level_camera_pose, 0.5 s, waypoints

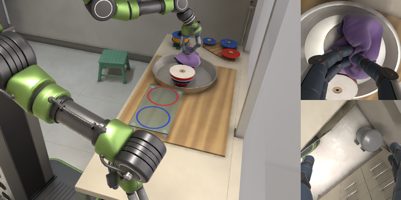R -26 644 406, 8 100 -5, 59 -9 -80, 126, tips 0 -75 146, 12 74 147, -12 74 147. L 205 666 1232, 0 100 0, 100 0 -9, 0, tips 0 10 145, 12 -5 146, -12 -6 147. Base. Camera 779, 2 62 79, 100 -4 0
R493661351508600495559491420126t500500500i500500500m500500500 L551666558500600500600500491000t500500500i500500500m500500500 B500500500

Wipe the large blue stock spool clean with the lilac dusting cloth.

R494661351 L551667555500600500600500492000t500473485i500520489m500522488
